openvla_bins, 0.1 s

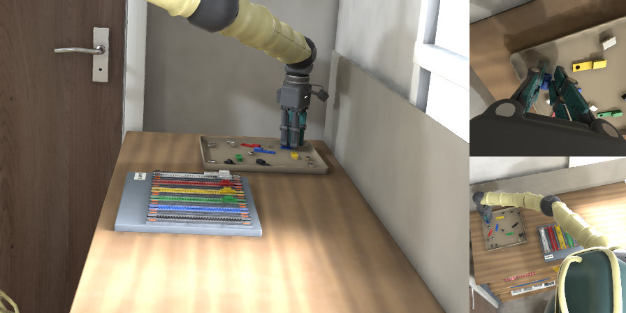R 153 -47 2082, -6 96 26, -47 20 -86, 18. Base. Camera 509, 6 -96 -26

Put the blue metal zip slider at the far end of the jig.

127 128 128 128 128 128 21 128 128 128
